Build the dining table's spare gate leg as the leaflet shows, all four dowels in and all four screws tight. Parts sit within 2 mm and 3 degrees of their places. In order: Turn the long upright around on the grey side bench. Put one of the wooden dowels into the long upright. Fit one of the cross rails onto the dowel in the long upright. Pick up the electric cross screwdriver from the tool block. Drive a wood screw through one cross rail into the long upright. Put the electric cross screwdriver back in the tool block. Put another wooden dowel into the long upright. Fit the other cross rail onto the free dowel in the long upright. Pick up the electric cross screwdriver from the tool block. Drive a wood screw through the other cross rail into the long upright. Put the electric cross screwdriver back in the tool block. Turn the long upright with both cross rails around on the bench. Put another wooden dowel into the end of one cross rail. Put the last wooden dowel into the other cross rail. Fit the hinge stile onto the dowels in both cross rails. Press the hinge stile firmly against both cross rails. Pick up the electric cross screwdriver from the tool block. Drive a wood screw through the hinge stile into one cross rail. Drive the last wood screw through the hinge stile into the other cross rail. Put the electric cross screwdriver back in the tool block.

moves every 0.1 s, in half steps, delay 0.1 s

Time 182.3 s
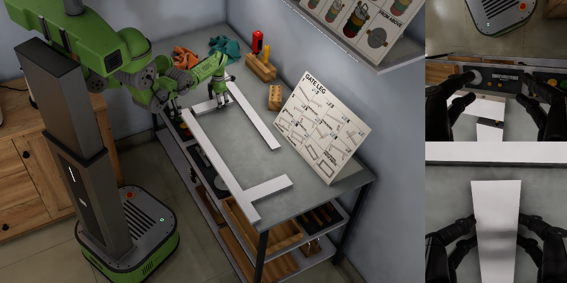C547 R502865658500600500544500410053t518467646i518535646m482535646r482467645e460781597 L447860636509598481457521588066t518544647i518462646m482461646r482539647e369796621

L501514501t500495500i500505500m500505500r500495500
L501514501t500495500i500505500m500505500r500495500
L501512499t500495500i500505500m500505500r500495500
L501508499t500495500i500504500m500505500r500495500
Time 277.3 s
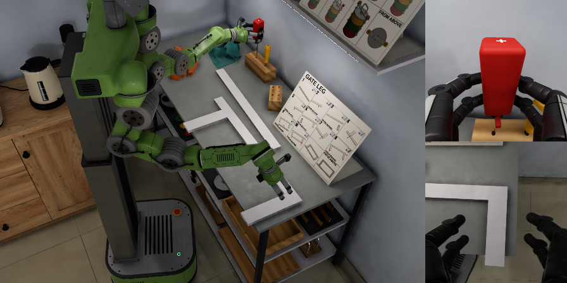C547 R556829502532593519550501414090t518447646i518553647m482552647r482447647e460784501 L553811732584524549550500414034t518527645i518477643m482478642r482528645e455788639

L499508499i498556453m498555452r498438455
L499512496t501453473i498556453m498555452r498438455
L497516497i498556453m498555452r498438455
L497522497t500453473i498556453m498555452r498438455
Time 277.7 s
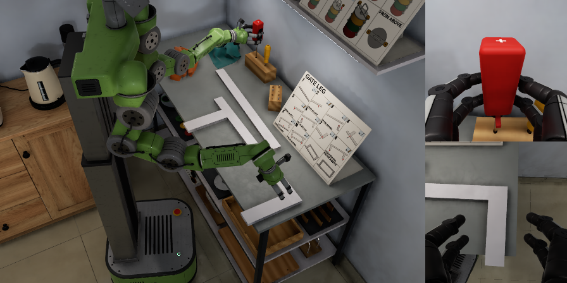C547 R556829502532593519550501414090t518447646i518553647m482552647r482447647e460784501 L553815732584524549551501414034t519527645i518477643m482478642r482528645e455789639

L497524497i498556453m498555452r498438455
L497532497i498556453m498555452r498438455
L497534497i498556453m498555452r498438455
L497536497i498556453m498555452r498438455
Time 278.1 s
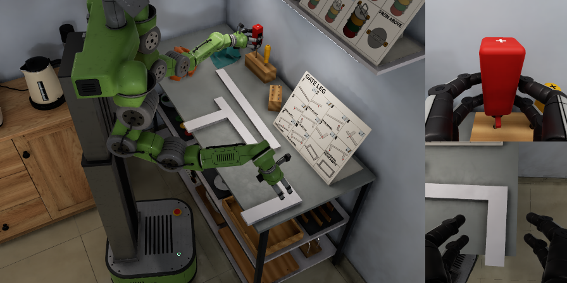C547 R556829502532593519550501414090t518447646i518553647m482552647r482447647e460784501 L553822732584524549551501414034t519527645i518477643m482478642r482528645e455792640

L497530497i498556453m499555452r498438455
L497526497i498556453m499555452r498438455
L497518497i498556453m499555452r498438455
L496514496i498556453m499555452r498438455
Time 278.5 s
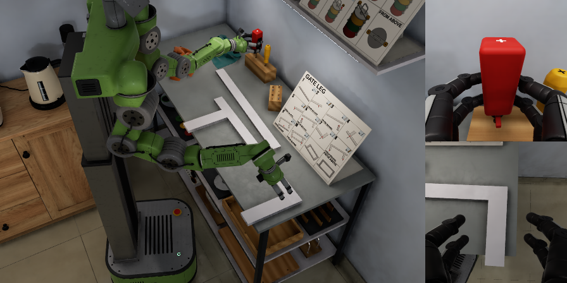C547 R556829502532593519550501414090t518447646i518553647m482552647r482447647e460784501 L553828732584524550551501414034t519527645i518477643m482478642r482528645e456794641

Li498556453m499555452r498438455
L496504496i498556453m499555452r498438455
Li498556453m499555452r498438455
Li498556453m499555452r498438455
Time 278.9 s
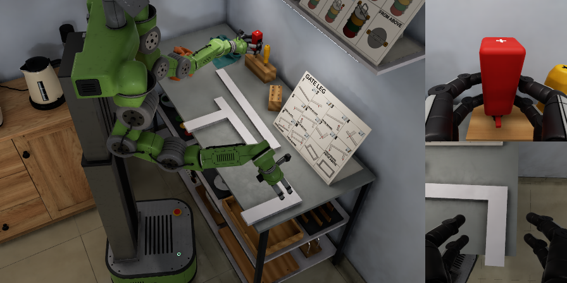C547 R556829502532593519550501414090t518447646i518553647m482552647r482447647e460784501 L553829732584524550551501414034t519527645i518477643m482478642r482528645e456795641

Li499556453m499555452r498438455
Li499556453m499555452r498438455
L497500497t500473491i499535483m499535482r499462485
Lt500500501i500501500m500501500r500499500
Lt500501499i500500501m500500501r500501500
Lt500501499i500499500m500499500
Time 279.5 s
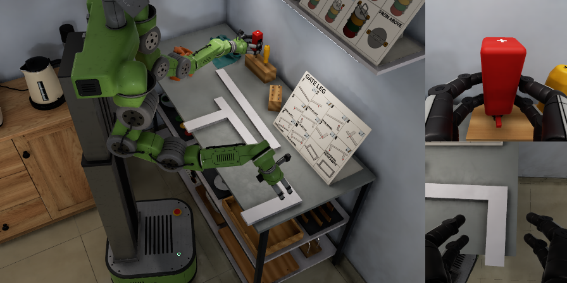C547 R556829502532593519550501414090t518447646i518553647m482552647r482447647e460784501 L553830732584524549551501414037t519530646i518476643m482477643r482530646e456795641

Lt500501499i500499500m500499500r500500499
Lt500501500i500498500m500499500r500501500
Lt500508500i500488501m500489501r500508500
L497496497t500511501i500484502m500482502r500513500
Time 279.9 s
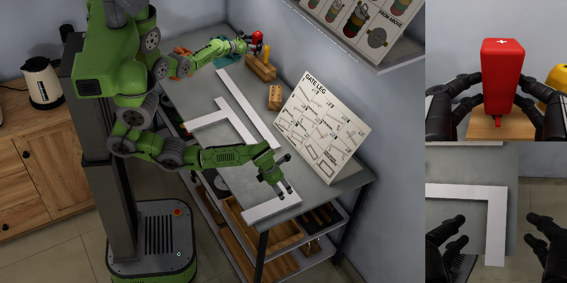C547 R556829502532593519550501414090t518447646i518553647m482552647r482447647e460784501 L553829732584524549551501414045t519533645i518472644m482473644r482533646e456795641

Lt500509501i500487502m500485502r500510500
Li500493501r500505500
Li500497501m500498501
hold
hold
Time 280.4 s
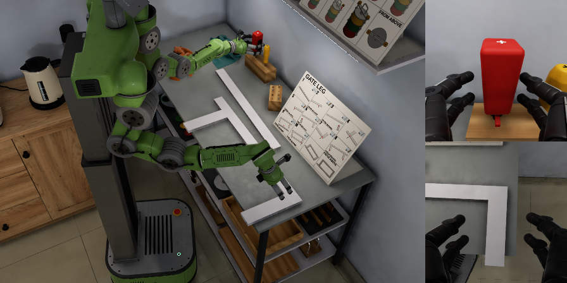C547 R556829502532593519550501414090t518447646i518553647m482552647r482447647e460784501 L553829732584524549551501414068t519542646i518458647m482458647r482542646e456795641

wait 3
L492496494
L479494487
L467490479
L454486472
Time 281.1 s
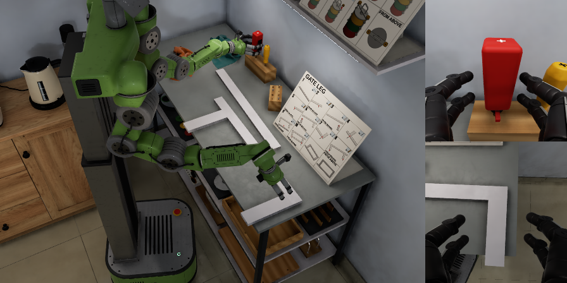C547 R556829502532593519550501414090t518447646i518553647m482552647r482447647e460784501 L550829730583524550551501414068t519542646i518458647m482458647r482542646e454795639

L449486469
L447486467
L453488470
L461490476
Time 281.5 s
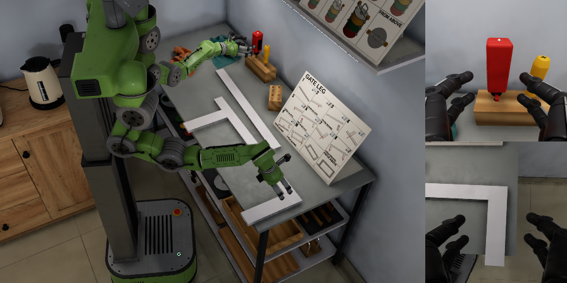C547 R556829502532593519550501414090t518447646i518553647m482552647r482447647e460784501 L540826724583524550551501414068t519542646i518458647m482458647r482542646e447798631

L474492486
L488496492
hold
hold
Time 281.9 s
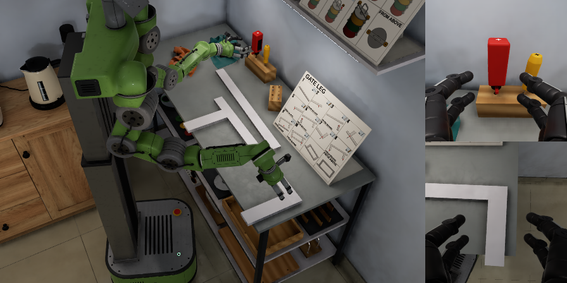C547 R556829502532593519550501414090t518447646i518553647m482552647r482447647e460784501 L536826721584524549551501414068t519542646i518458647m482458647r482542646e443799626

hold
hold
L508500476500506500500t500497500i500503500m500503500r500497500
L521504453500514500500t500494500i500509499m500509499r500491500
L534506428500520503500t500476495i500534491m500534491r500466492
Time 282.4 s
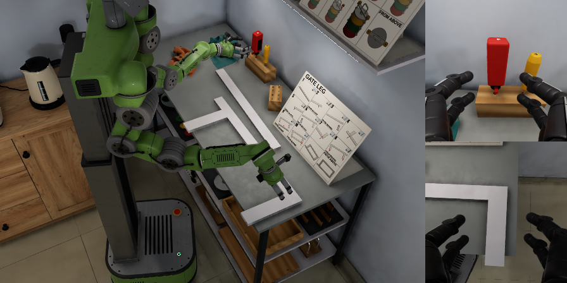C547 R556829502532593519550501414090t518447646i518553647m482552647r482447647e460784501 L536826720584524548550501413067t519542646i518458647m482459647r482542646e443799625

L540506414500526503500t500496500i500506500m500506500r500494500
L546510403500530503500t500505501i500492501m500492501r500507501
L549512397498532504500m500482504
L550510396498532504500i500490501
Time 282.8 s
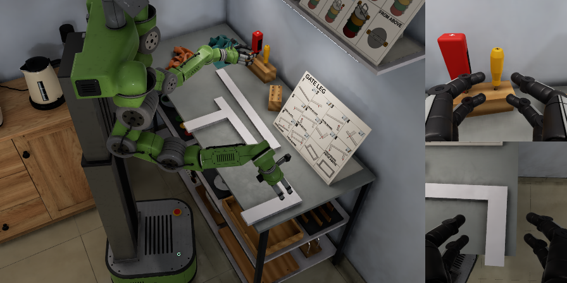C547 R556829502532593519550501414090t518447646i518553647m482552647r482447647e460784501 L546828700591526531532501405051t519535646i518468646m482468646r482532646e442801620

L549510397499532501500
L549512397499532501500
L549510397498532504500
L549508400498532504500
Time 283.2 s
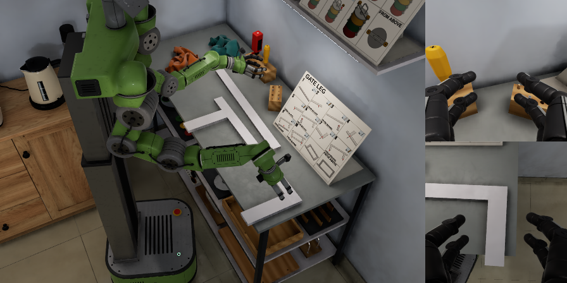C547 R556829502532593519550501414090t518447646i518553647m482552647r482447647e460784501 L558831678595529510510501401060t519538647i518462646m482462647r482537646e444801618

L546508408497530503500
L538508423499524501500
L529506440500520503500
L515502467
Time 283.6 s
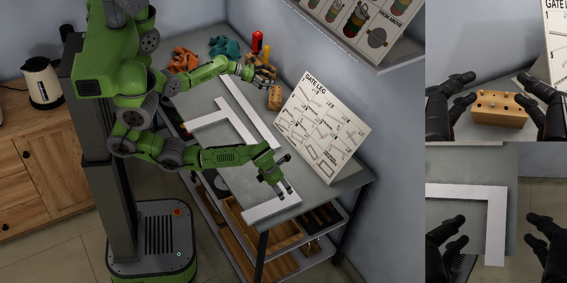C547 R556829502532593519550501414090t518447646i518553647m482552647r482447647e460784501 L566833661595531493493500400060t519538647i518462646m482462647r482538646e447801618

hold
hold
hold
L497498500
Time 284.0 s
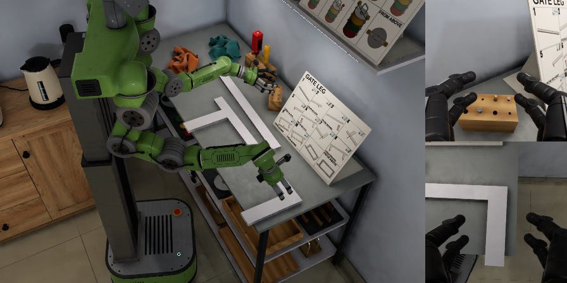C547 R556829502532593519550501414090t518447646i518553647m482552647r482447647e460784501 L568833657594532489488500401060t519538647i518462646m482462647r482538646e448801618

hold
L499498501
hold
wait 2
L509504497t500494500i500506500m500506500r500495500
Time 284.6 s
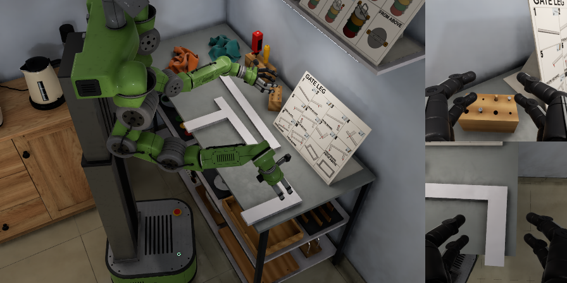C547 R556829502532593519550501414090t518447646i518553647m482552647r482447647e460784501 L568833657594532489488500401060t519538647i518462646m482462647r482538646e448801618

L519510496499502499500t500489500i500511500m500511500r500489500
L526516495t500488500i500512500m500512500r500488500
L528522495500502500500t500488500i500512500m500512500r500488500
L523522495t500488500i500512500m500512500r500489500
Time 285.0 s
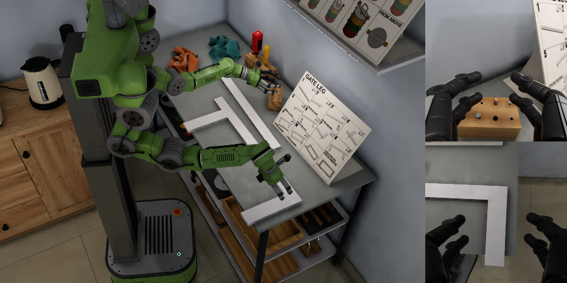C547 R556829502532593519550501414090t518447646i518553647m482552647r482447647e460784501 L573837656594531487487500401035t519525647i518474647m482474647r482526646e453800621

L516520496501502501500t500495500i500505500m500505500r500495500
L509520497t500487495i500519493m500520493r500481494
L504516499t500498500i500502500m500503500r500499500
L499518499t500499501i500502501m500502501r500498501
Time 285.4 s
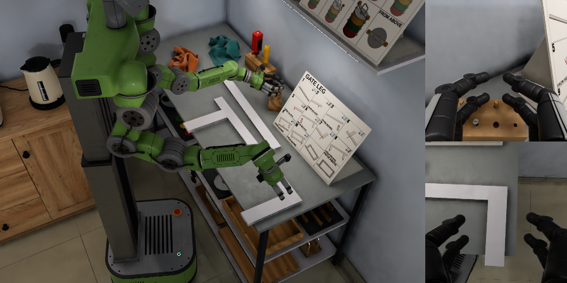C547 R556829502532593519550501414090t518447646i518553647m482552647r482447647e460784501 L576841656594532486486500401008t519513644i518488643m482489644r482512644e456801622

L497514500t500485494i500520491m500520490r500480491
L497512500t500500501i500499501m500499501r500501501
L499508499m500495502r500504502
L497508497m500488505r500510504
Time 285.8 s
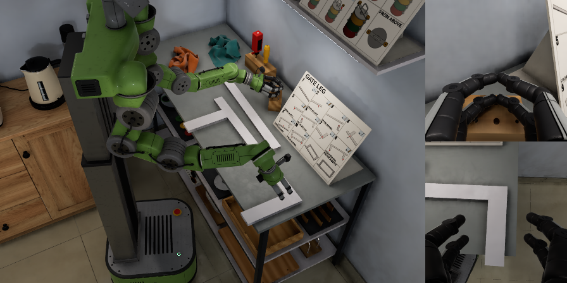C547 R556829502532593519550501414090t518447646i518553647m482552647r482447647e460784501 L576844656594532487486500401001t519510645i518492643m482493643r482509644e457801622

hold
Lm500498501r500502501
Lr500500501
hold
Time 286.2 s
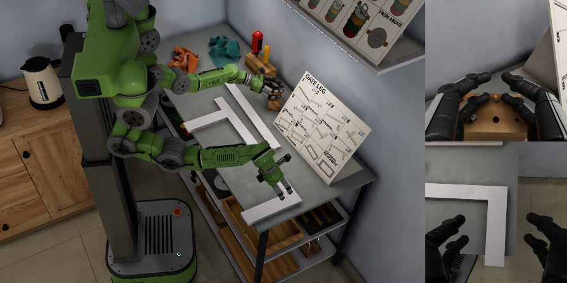C547 R556829502532593519550501414090t518447646i518553647m482552647r482447647e460784501 L576845656594532486486500401014t519515647i518485646m482484647r482516647e457801622

Lr500499500
L500498500m500501499
Lt500496499i500503500m500505499r500495499
Lt500494500i500504501m500506500r500494500
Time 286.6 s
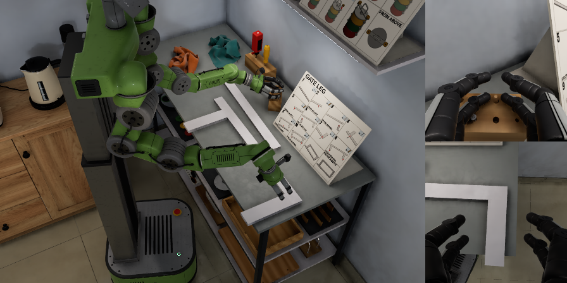C547 R556829502532593519550501414090t518447646i518553647m482552647r482447647e460784501 L576845656594532487486500401013t519514647i518485646m482485647r482515647e457801623

Li500504500m500505500
Lt500495500i500505500m500505500r500495500
Lt500495500i500506500m500506500r500494500
Lt500495500m500501500r500499499
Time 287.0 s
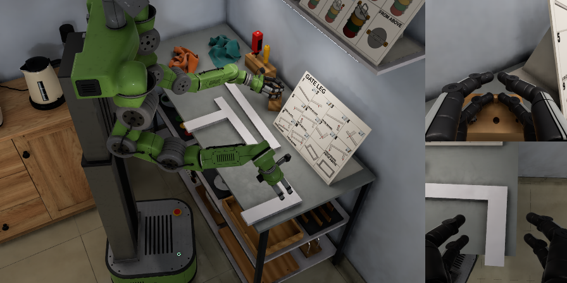C547 R556829502532593519550501414090t518447646i518553647m482552647r482447647e460784501 L576845656594532487486500401002t519508647i518490647m482489647r482511647e457801623

Li500505500
Lt500498499i500504498m500507497r500492497
Lt500495497i500508496m500512496r500488496
Lm500512496r500488496
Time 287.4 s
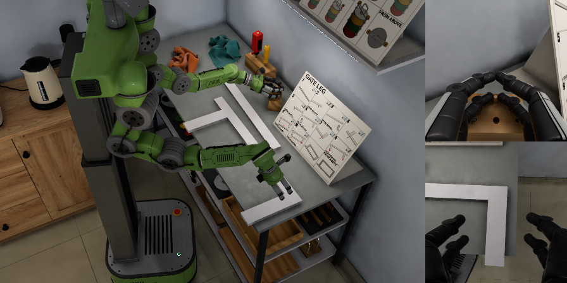C547 R556829502532593519550501414090t518447646i518553647m482552647r482447647e460784501 L576845656594532487486500401000t519505647i518493647m482490647r482509647e457801623

L499496499i500507496m500511495
L499492499
L497486500
L497482500
